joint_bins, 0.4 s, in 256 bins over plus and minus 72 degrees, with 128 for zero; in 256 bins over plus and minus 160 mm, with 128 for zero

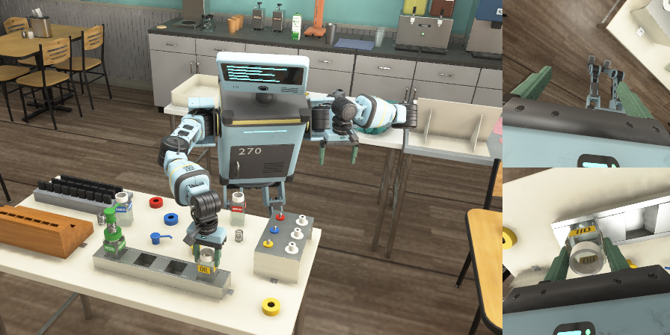R joints 122 22 -105 47 103 -85 49, 670 -256 112, 1 0 -100, -42 -91 0, 55. L joints 138 62 -82 134 -62 102 -104, 323 248 252, 0 0 -100, -1 -100 0, 110. Torso joints 424. Base. Camera 1756 -285 1049, -86 13 -49, 13 99 3

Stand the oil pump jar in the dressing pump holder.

127 128 128 128 127 129 128 173 128 128 128 128 128 128 128 255 128 128 128 128
